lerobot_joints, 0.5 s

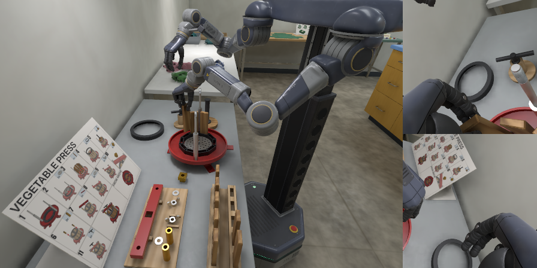R joints 94 69 -62 112 82 -86 -4, 397 -380 361, 0 0 -100, 97 26 0, 27, tips 15 26 125, 24 68 126, 6 68 125, -10 41 66, -21 39 60. L joints -14 56 -59 76 43 -70 8, 419 -218 227, -1 1 -100, -40 91 1, 7, tips 16 -36 125, 24 -57 126, 7 -57 126, -10 -42 56, -22 -42 51. Torso joints 638. Base. Camera 755 598 666, -38 -74 -55, -89 45 1
{"right_j1.pos": 93.6, "right_j2.pos": 69.4, "right_j3.pos": -61.9, "right_j4.pos": 112.4, "right_j5.pos": 81.7, "right_j6.pos": -85.6, "right_j7.pos": -3.7, "right_grip.pos": 28, "right_thumb_x.pos": 15.0, "right_thumb_y.pos": 25.6, "right_thumb_z.pos": 124.6, "right_index_x.pos": 23.9, "right_index_y.pos": 68.1, "right_index_z.pos": 125.7, "right_middle_x.pos": 6.2, "right_middle_y.pos": 67.7, "right_middle_z.pos": 125.3, "right_ring_x.pos": -9.8, "right_ring_y.pos": 40.5, "right_ring_z.pos": 65.6, "right_little_x.pos": -21.4, "right_little_y.pos": 38.9, "right_little_z.pos": 59.8, "left_j1.pos": -13.7, "left_j2.pos": 55.8, "left_j3.pos": -59.1, "left_j4.pos": 75.9, "left_j5.pos": 43.0, "left_j6.pos": -69.9, "left_j7.pos": 7.8, "left_grip.pos": 7, "left_thumb_x.pos": 15.5, "left_thumb_y.pos": -35.5, "left_thumb_z.pos": 124.6, "left_index_x.pos": 24.3, "left_index_y.pos": -57.2, "left_index_z.pos": 125.5, "left_middle_x.pos": 7.3, "left_middle_y.pos": -57.0, "left_middle_z.pos": 125.9, "left_ring_x.pos": -10.4, "left_ring_y.pos": -42.1, "left_ring_z.pos": 56.0, "left_little_x.pos": -22.1, "left_little_y.pos": -41.8, "left_little_z.pos": 51.0, "t1.pos": 637.7, "forward.pos": 0.0, "left.pos": 0.0, "turn_left.pos": 0.0}

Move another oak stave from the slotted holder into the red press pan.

{"right_j1.pos": 93.6, "right_j2.pos": 69.4, "right_j3.pos": -61.9, "right_j4.pos": 112.4, "right_j5.pos": 81.7, "right_j6.pos": -85.6, "right_j7.pos": -3.7, "right_grip.pos": 29, "right_thumb_x.pos": 15.1, "right_thumb_y.pos": 25.8, "right_thumb_z.pos": 124.7, "right_index_x.pos": 23.8, "right_index_y.pos": 68.0, "right_index_z.pos": 125.7, "right_middle_x.pos": 6.2, "right_middle_y.pos": 68.2, "right_middle_z.pos": 125.2, "right_ring_x.pos": -9.8, "right_ring_y.pos": 40.5, "right_ring_z.pos": 65.7, "right_little_x.pos": -20.8, "right_little_y.pos": 39.3, "right_little_z.pos": 59.1, "left_j1.pos": -14.2, "left_j2.pos": 54.6, "left_j3.pos": -59.4, "left_j4.pos": 74.4, "left_j5.pos": 42.2, "left_j6.pos": -67.3, "left_j7.pos": 6.9, "left_grip.pos": 0, "left_thumb_x.pos": 18.1, "left_thumb_y.pos": -56.6, "left_thumb_z.pos": 116.6, "left_index_x.pos": 22.0, "left_index_y.pos": -46.7, "left_index_z.pos": 121.6, "left_middle_x.pos": 5.9, "left_middle_y.pos": -46.1, "left_middle_z.pos": 120.8, "left_ring_x.pos": -10.7, "left_ring_y.pos": -42.3, "left_ring_z.pos": 55.8, "left_little_x.pos": -21.6, "left_little_y.pos": -41.8, "left_little_z.pos": 50.9, "t1.pos": 637.7, "forward.pos": -0.1, "left.pos": 0.1, "turn_left.pos": 0.0}
